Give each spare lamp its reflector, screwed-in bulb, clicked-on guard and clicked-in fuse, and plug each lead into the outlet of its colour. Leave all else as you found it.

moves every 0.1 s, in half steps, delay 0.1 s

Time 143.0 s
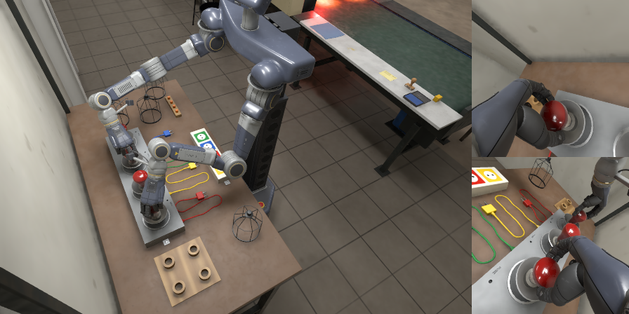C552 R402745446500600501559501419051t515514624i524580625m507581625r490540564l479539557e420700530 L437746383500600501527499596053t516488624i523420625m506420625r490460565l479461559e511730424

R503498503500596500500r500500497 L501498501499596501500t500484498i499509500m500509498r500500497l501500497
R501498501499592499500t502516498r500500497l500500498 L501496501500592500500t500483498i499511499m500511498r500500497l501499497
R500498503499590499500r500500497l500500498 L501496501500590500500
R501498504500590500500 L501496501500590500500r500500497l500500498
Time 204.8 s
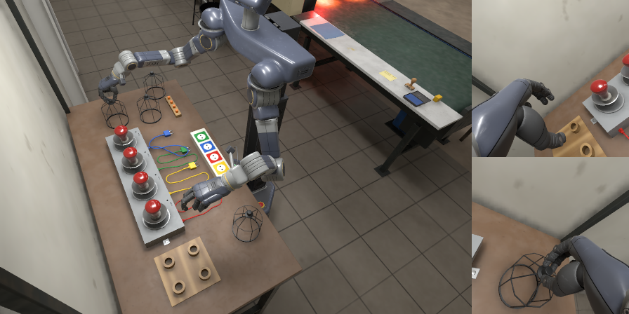C552 R361744526494600499402494481011t516534624i524561625m506560625r490540563l479539557e441719587 L481712367468594488588534533062t515492625i524414626m506415626r490459566l479461560e551731420

Rt500511497r500500497l500500498
R501494501r500500497l500500498
R503484500500498500500m500495498l500501498
R504450493500496500500e477474505
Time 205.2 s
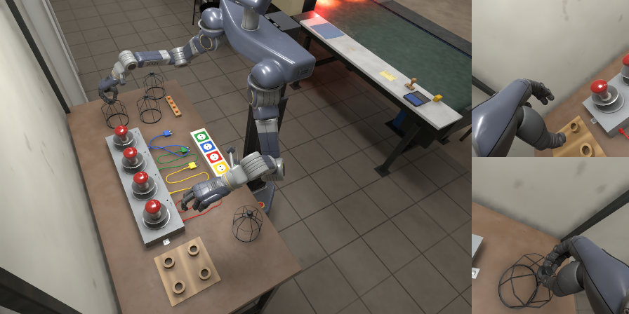C552 R361744526494600499402494481010t515535624i523561625m506559625r490540559l479539554e440719587 L481712367468594488588534533062t515492625i524414626m506415626r490459566l479461560e551731420

R509418486500494500500r500501498l500501499e462456506
R513402476500490500500e456450500
R518400469500486500500m500494498r500501499l500501499e455450493
R518400467500484500500t501513496i499494499r500501499l500501499e455446490
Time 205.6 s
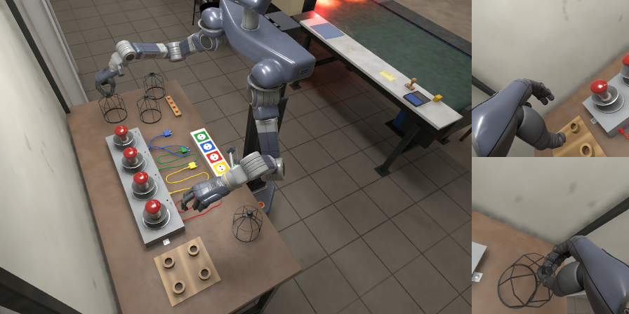C552 R362729523494600499403494476010t515535624i523561625m506559625r490541557l478541552e434712588 L481712368468594488588534533062t515492625i524414626m506415626r490459566l479461560e551731420

R519402465500484500500t501514495i499494498m500493497e454444486
R524408458500482500500i499493498r499501499e455444479
R530416447499482499500t501515495m500492497r499502499e458448471
R536432433499482499500i499493498e462454459
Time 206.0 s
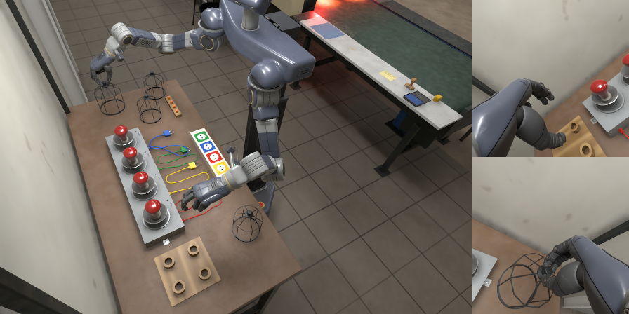C552 R365710516494600498406494466010t516535624i524560625m506559625r490541556l478542551e424700585 L481712367468594488588534533062t515492625i524414626m506415626r490459566l479461560e551731420

R540452420500482500500e465462448
R543472412500484500500e470474445
R546488409500484500500e476482443
R548500411500484500500e482492440
